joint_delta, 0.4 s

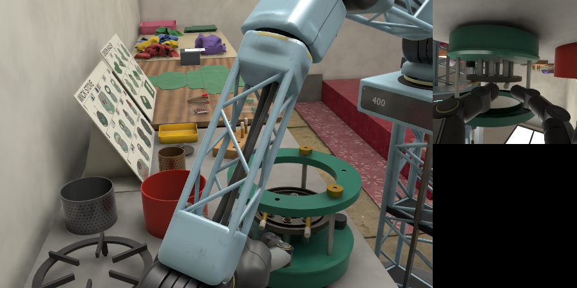R joints -13 68 7 72 -23 110 81, 621 80 119, -76 -56 -32, 59 -81 1, 17, tips 0 -21 176, 30 124 157, 0 19 178, -30 125 157. Torso joints 506. Base. Camera 967 553 540, -46 -79 -39, -86 51 -3

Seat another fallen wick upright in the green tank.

R502494499515500491502500t500501500i500500500m500500500r500500501
